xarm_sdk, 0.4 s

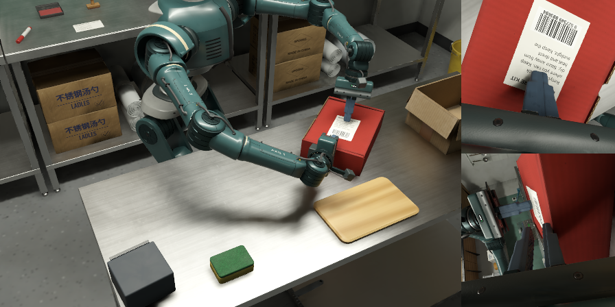R 564 -122 93, -2 98 -22, 0 -22 -98, 14. L 563 21 89, 6 -33 -94, -98 -19 1, 0. Base. Camera 795 -1239 994, -35 67 -65, 89 46 0
right.set_servo_cartesian([563.9, -122.1, 93.0, -102.7, 0.1, 1.1])
right.set_gripper_position(106)
left.set_servo_cartesian([563.2, 20.7, 88.9, 179.6, -19.8, -79.0])
left.set_gripper_position(0)
base.move(0.0, 0.0, 0.0)

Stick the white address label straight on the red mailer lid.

right.set_servo_cartesian([564.0, -121.9, 90.7, -102.8, 0.2, 1.0])
right.set_gripper_position(108)
left.set_servo_cartesian([563.7, 13.1, 86.8, 179.5, -19.6, -78.9])
left.set_gripper_position(1)
